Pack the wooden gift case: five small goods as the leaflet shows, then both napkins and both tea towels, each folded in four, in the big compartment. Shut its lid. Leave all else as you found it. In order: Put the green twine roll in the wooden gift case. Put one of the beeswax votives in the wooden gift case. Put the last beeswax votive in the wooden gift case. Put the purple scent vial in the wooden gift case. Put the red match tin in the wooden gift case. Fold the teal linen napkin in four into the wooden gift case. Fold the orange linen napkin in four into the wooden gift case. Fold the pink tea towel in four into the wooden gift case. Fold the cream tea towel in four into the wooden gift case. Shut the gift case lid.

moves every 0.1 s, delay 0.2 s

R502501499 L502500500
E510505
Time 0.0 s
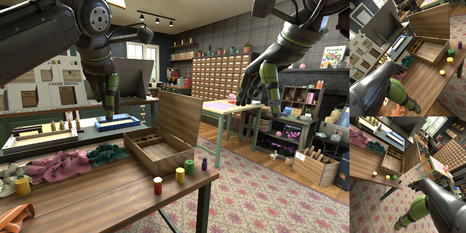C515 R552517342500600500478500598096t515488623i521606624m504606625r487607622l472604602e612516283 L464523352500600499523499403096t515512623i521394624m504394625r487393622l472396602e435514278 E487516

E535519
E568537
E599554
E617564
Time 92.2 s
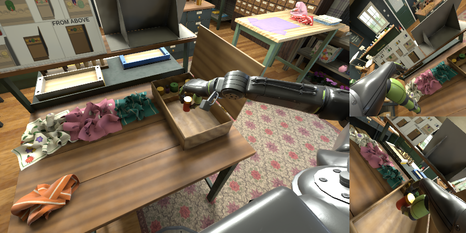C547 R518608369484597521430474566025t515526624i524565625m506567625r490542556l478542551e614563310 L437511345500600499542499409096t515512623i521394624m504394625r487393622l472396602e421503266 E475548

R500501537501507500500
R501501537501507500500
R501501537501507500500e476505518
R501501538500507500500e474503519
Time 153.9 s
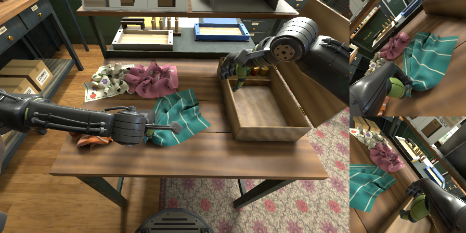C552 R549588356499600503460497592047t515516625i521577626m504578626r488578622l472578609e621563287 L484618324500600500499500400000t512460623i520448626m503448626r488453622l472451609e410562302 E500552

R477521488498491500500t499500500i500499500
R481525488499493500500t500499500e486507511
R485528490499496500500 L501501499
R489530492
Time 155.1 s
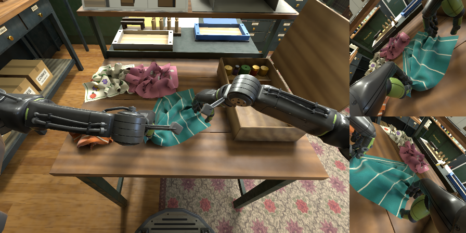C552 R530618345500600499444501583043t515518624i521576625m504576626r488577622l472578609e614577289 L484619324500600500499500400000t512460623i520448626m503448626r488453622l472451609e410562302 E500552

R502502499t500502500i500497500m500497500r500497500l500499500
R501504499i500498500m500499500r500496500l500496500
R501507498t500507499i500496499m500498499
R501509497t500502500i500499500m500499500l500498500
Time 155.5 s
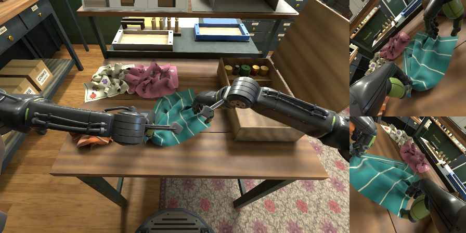C552 R531619345500600499444501583041t515519624i521575625m504574626r488575622l472578609e614577289 L484619324500600500499500400000t512460623i520448626m503448626r488453622l472451609e410562302 E500552

R501510497t500505500i500497500m500497500
R501509497t500500501i501500500m500499500
R501508497t500506499i500496499m500498499r500495500l500495500
R501506498t500497500i500501500m500501500r499500500l500500499
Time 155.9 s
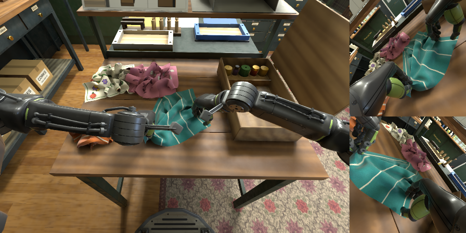C552 R530623344500600499444501583034t515524624i521572625m504572625r488573622l472575609e614579288 L484619324500600500499500400000t512460623i520448626m503448626r488453622l472451609e410562302 E500552

Rt500497500m500501500r500501500l500501500
hold
R501501499
hold
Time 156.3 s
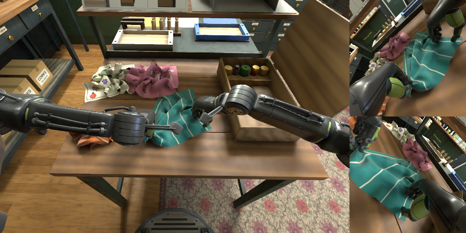C552 R530624344500600499444501583036t515522624i521572625m504573625r488572622l472575609e614580288 L484619324500600500499500400000t512460623i520448626m503448626r488453622l472451609e410562302 E500552

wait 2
R501502499
R501504499
R501505499
R501505500
R501505499
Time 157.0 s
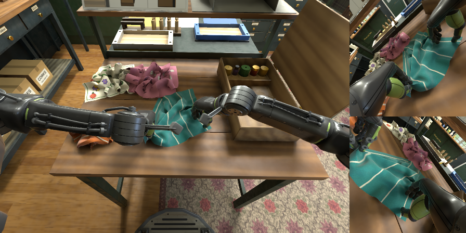C552 R530625343500600499444501583036t515522624i521572625m504573625r488573622l472575609e614580288 L484619324500600500499500400000t512460623i520448626m503448626r488453622l472451609e410562302 E500552

R502506499
R502505499m500500501
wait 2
Rt500505500i500496500m500495500r500495500l500496500
hold
R502505499499500499500i500496500m500495500r500494500l500495500
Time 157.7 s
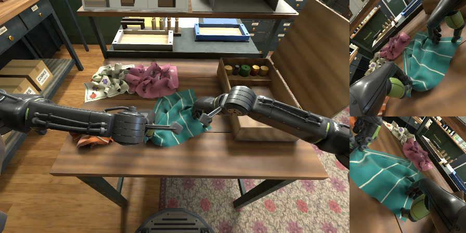C551 R530625344500600500444501583036t515521624i521572625m504572625r488572622l472575609e614580288 L484619324500600500499500400000t512460623i520448626m503448626r488453622l472451609e410562303 E500552

Rt500504500i500496500m500496500r500494500l500495500
Rt500504500i500496500m500496500r500494500l501494500
Rt500504500i500496500m500496500r500494500l501494500
Rt500505500i500496500m500496500r500494500l500494500
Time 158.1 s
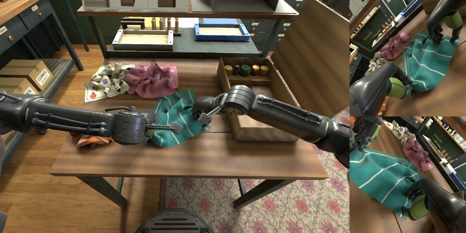C552 R530625344501600499444501583027t515525624i521567625m504566625r488564622l472568609e614580288 L484619324500600500499500400000t512460623i520448626m503448626r488453622l472451609e410562303 E500552

Rt500505500i500496500m500496500r500494500l500494500
Rt500505500i500496500m500496500r500494500l500494500
Rt500505500i500496500m500496500r500494500l500494500
Rt500506500i500496500m500496500r500494500l500494500
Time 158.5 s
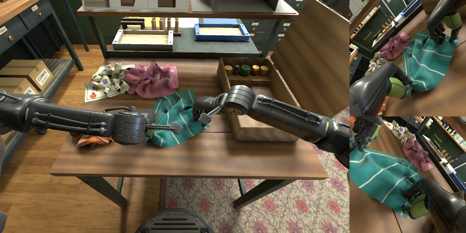C551 R530625344501600499444502583018t515528624i521562625m504561625r488557622l472560610e614580288 L484619324500600500499500400000t512460623i520448626m503448626r488453622l472451609e410562303 E500552

Rt501506500i500496500m500496500r500494499l500494500
Rt501507500i500495500m500495500r500495499l500494500
Rt501507499i500495500m500495500
Rt500508499i500495500m500495500
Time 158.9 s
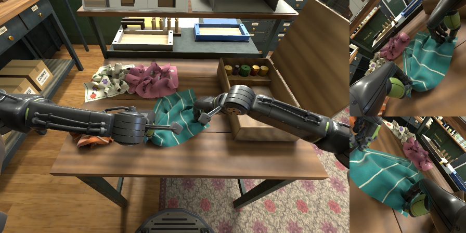C551 R530625344501600499444502583009t514533625i521557625m504556625r488549622l472552610e614580288 L484619324500600500499500400000t512460623i520448626m503448626r488453622l472451609e410562303 E500552

Rt500507500i500495500m500495500
Rt500506500i500495500m500495500
Rt500501499i500494498
Rt501516495i500491497m500495498
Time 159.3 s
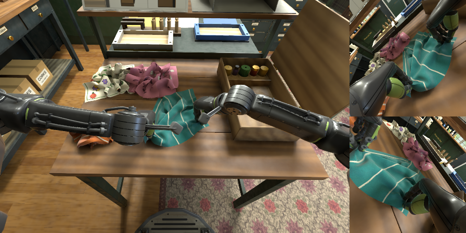C551 R530625344501600499444502583000t515537626i521553626m504551626r488547621l472549610e614580288 L484619324500600500499500400000t512460623i520448626m503448626r488453622l472451609e410562303 E500552

Rt503528489i499487495m500493496
R503503497t504538483i498484492m501490494
R503499498
R503493499500500501500
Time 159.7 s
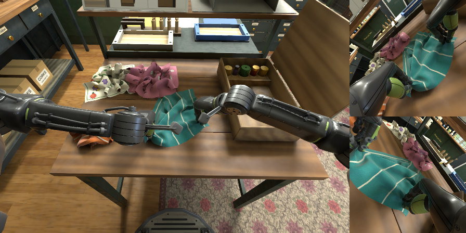C551 R530625344501600499444501583000t515537626i521550625m503550626r488547621l472549610e614580288 L484619324500600500499500400000t512460623i520448626m503448626r488453622l472451609e410562303 E500552

R502488499
R502486499i497482492
R502488499
R502491499
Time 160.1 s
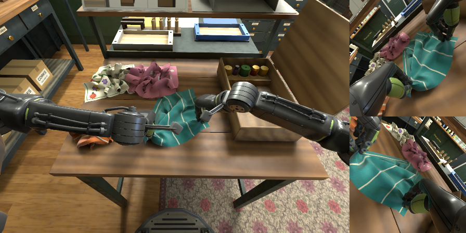C552 R531621344501600499444501583000t515538625i522551626m505551627r488547621l472549610e614579288 L484619324500600500499500400000t512460623i520448626m503448626r488453622l472451609e410562302 E500552

R502494499
hold
hold
hold
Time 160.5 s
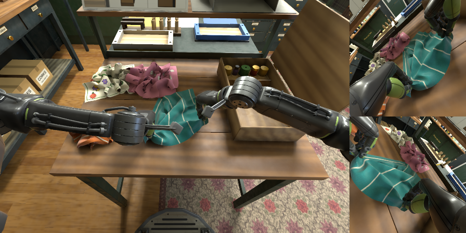C552 R531617343501600499444501583000t515538625i521551626m505551627r488547621l472549610e615577289 L484619324500600500499500400000t512460623i520448626m503448626r488453622l472451609e410562302 E500552

hold
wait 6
R502496498501501500500 L500495502501501500500
R503490497501503500500 L498489505501502500500
R505483496500506501500 L495481509500503500500
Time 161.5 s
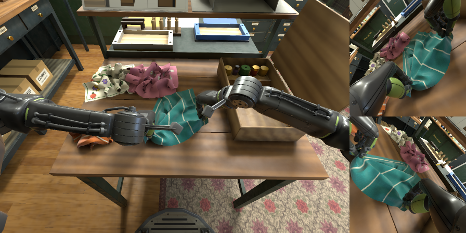C552 R531617343501600499444501583000t515538625i521551626m505551627r488547621l472549610e615577288 L484619324500600500498500400000t512460623i520448626m503448626r488453622l472451609e410562302 E500552

R506479495500508501500 L494476511500504500500e479479488
R506476495501508500500 L494474513500504500500e481478488
R506476495501508500500 L494474513500504500500e482481487
R506476495500508500500 L494474512500504500500
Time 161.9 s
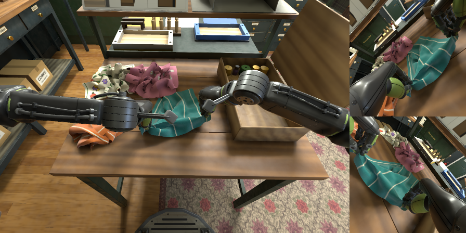C552 R533609342500600500452500588000t515538625i521551626m505551627r488547621l472549610e616575289 L482610329500600501493501400000t512460623i520448626m503448626r488453622l472451609e407556301 E500552

R506475495500508500500 L494472510500505500500
R506476494500508500500t504534484 L495473508500504500500
R505474493500507500500 L497472506500504500500
R505473493500506500500 L498471503500503500500
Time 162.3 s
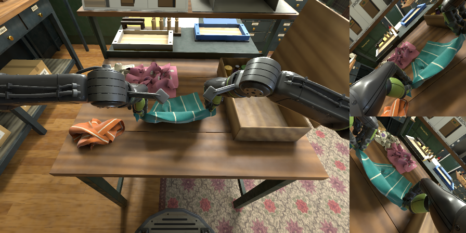C552 R535599340500600500463500593000t515538625i521551626m505551627r488547621l472549610e617571290 L479598334500600500487500401000t512460623i520448626m503448626r488453622l472451609e402549298 E500552

R504472493500505500500 L498471501500502500500
R504472492500504500500 L498472500500502500500e489485488
R504471492500504500500e488480515 L499472498500502500500i499519491
R504471492499504500500e488479515 L500471496500502500500
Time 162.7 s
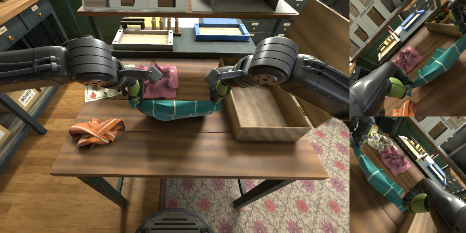C552 R536586338500600501471499596000t515539625i521551626m505551626r488547621l472549610e616566292 L477586336500600500483500401000t513460623i520448626m503448626r488453622l472451609e400543296 E500552

R504472491499505500500e487480515 L500471494500502501500
R504473489500505500500e487481514 L499472492500502501500
R504474486500504500500e490475511 L500473489500502500500i496519492
R504475484e494466507 L500475486e489496489
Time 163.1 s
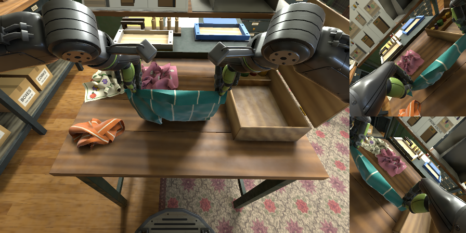C552 R537573334499600500478500597000t515539625i521552626m505551626r488547621l472549610e615558295 L477573334500600500480500402000t514459623i523448626m503449626r488453622l472451609e400536294 E500552

R504476482e496462503 L500476483e491491488
R503478480e495465502 L500477480i495519491m502511495e490488486
R503479478e495466501 L500478478e490489486
R504480477e494468500 L500480477e490491486
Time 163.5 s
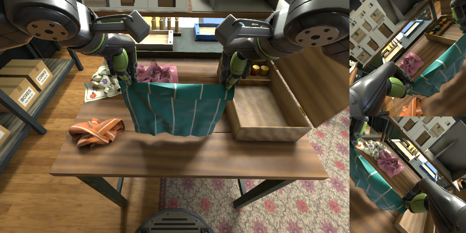C552 R537562327499600500480499598000t516539625i521552626m505551626r488547621l472549610e616547295 L477562328501600501478501402000t515459623i524449626m504450626r488453622l472451609e400531292 E500552

R503481477e494467498 L500481477
R503486481e492473500 L500485481m498511494
R503490487 L500489486
R503495493 L500495492
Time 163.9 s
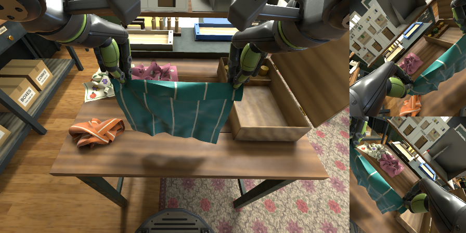C552 R537554318499600501480499598000t516539625i521552626m505551626r488547621l472549610e617535292 L476553319501600501478501402000t516459623i523447626m507449627r488453622l472451609e399524290 E500552

hold
hold
hold
hold
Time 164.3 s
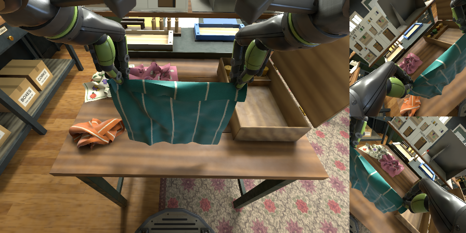C552 R537551316499600500480499598000t516539625i521552626m505551626r488547621l472549610e617532290 L476551317501600501478501402000t516459623i523447626m505450626r488453622l472451609e399522289 E500552

hold
hold
hold
hold
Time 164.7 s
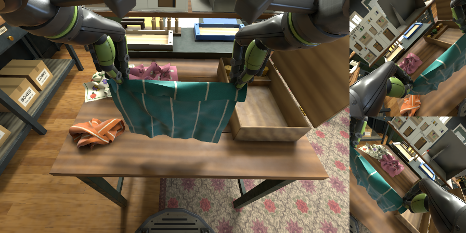C552 R537551316499600500480500598000t516539625i521552626m505551626r488547621l472549610e617532291 L476551317501600501478501402000t516459623i523447626m505450626r488453622l472451609e399522289 E500552

hold
hold
hold
hold
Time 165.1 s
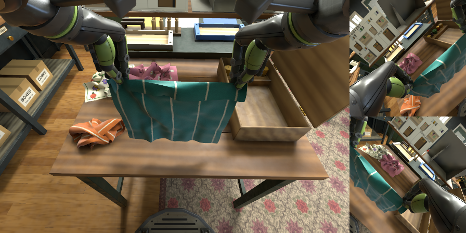C552 R537551316499600500480500598000t516539625i521552626m505551626r488547621l472549610e617532290 L476551317501600501478501402000t516459623i523447626m505450626r488453622l472451609e400522289 E500552

hold
hold
hold
hold
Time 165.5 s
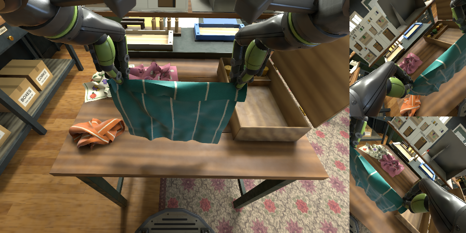C552 R537551316499600500480500598000t516539625i521552626m505551626r488547621l472549610e617532290 L476551317501600501478501402000t516459623i523447626m505450626r488453622l472451609e400522289 E500552

hold
hold
hold
hold
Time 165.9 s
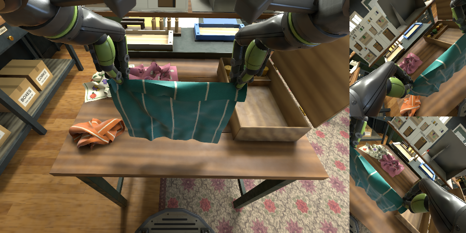C552 R537551316499600500480500598000t516539625i521552626m505551626r488547621l472549610e617532290 L476551317501600501478501402000t516459623i523447626m505450626r488453622l472451609e400522289 E500552

hold
hold
hold
hold
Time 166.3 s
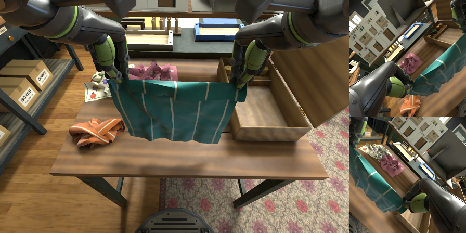C552 R537551316499600500480500598000t516539625i521552626m505551626r488547621l472549610e617532290 L476551317501600501478501402000t516459623i523447626m505450626r488453622l472451609e400522289 E500552

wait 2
R503504500 L501506500
R503506500 L501511500
R502509500 L501516500
R501511500500500499500 L501520500500500501500
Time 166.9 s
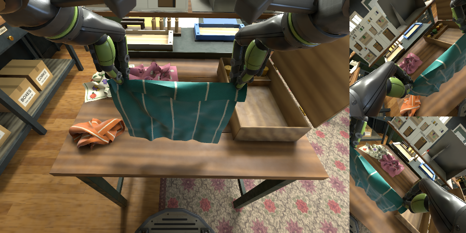C552 R537552316499600500480500598000t516539625i521552626m505551626r488547621l472549610e617532291 L476552317501600501478501402000t516459623i523447626m505450626r488453622l472451609e400522289 E500552

R501512500 L502522500
R501512501 L502523501
R502512501 L502523501499500500500
R501512502 L502523501
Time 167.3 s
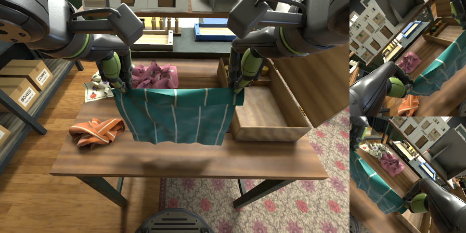C552 R537555316500600500480500598000t516539625i521552626m505551626r488547621l472549610e617533291 L477559317500600501478501402000t516459623i523447626m505450626r488453622l472451609e399526290 E500552

R501511502 L502522502500500501500
R501511503 L502522504
R501513507500500500500 L502520507
R501515510 L502518510
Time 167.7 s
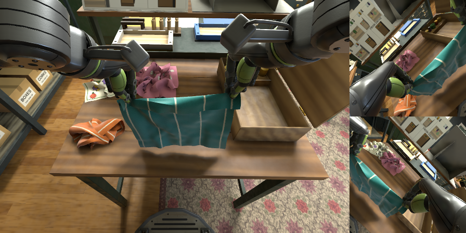C552 R536560317500600500480500598000t516539625i521552626m505551626r488547621l472549610e618536291 L477568318500600500478500403000t516459623i523447626m505450626r488453622l472451609e399530291 E500552

R502514513 L501516512
R502512516 L501514513
R502511517 L501511514
R502511517 L501511515
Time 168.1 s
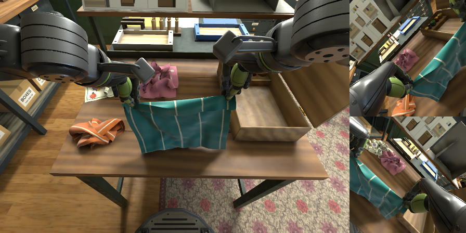C552 R536565321501600500480500598000t516539625i521552626m505551626r488547621l472549610e618539292 L477575322500600500478500403000t516459623i523447626m505450626r488453622l472451609e399535293 E500552

R502512516 L501511515
R502512516 L501511515e493506494
R502512517 L501511515
R502512517 L501511514
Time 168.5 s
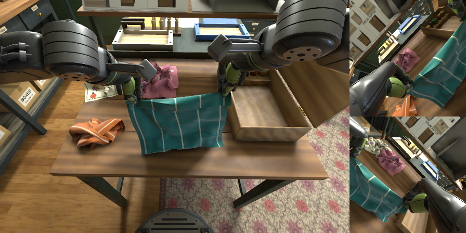C552 R536570329501600500480500598000t516540625i521552626m505551626r488547621l472549610e617543293 L477579328500600500478500403000t516459623i523447626m505450626r488453622l472451609e399538294 E500552

R502512516 L501511514
R502512516 L500511514
R502513516 L501510513
R502513516 L501511513
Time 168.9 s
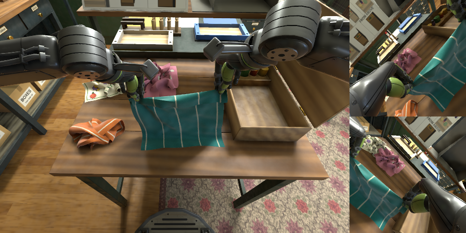C552 R536574336501600500480500598000t516540625i521552626m505551626r488547621l472549610e617546294 L477584335500600500478500403000t516459623i523447626m505450626r488453622l472451609e400540295 E500552

R502513515e490501509 L501511513
R502513515 L500511512
R502512515 L500511512
R502513516 L501511513
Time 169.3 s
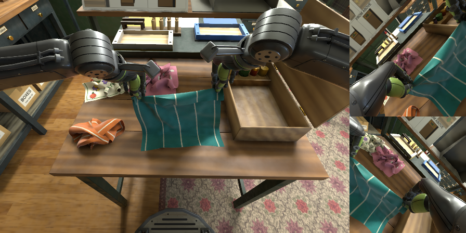C552 R536580343501600500480501598000t516540625i521552626m505551626r488547621l472549610e616549295 L477588341500600500478500403000t516459623i523447626m505450626r488453622l472451609e401543296 E500552

R502513516 L501511514
R502513516 L501511513
R502512516 L501511512
R502513516 L500511513
